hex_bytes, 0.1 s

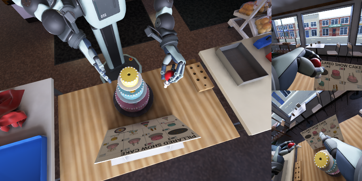R -97 358 288, 94 31 15, -6 59 -81, 25, tips 47 87 62, 23 121 81, 4 128 86, -15 121 82. L 94 402 221, -35 61 -71, -75 27 60, 18, tips 13 -23 104, 19 -52 105, 5 -54 106, -8 -35 51. Base. Camera 799, -5 91 40, 100 5 0

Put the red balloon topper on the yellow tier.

800800800800800800B0B80080080080080080080080080080080080089E904816797821854CC7800800800800800800800800800800800800800800800
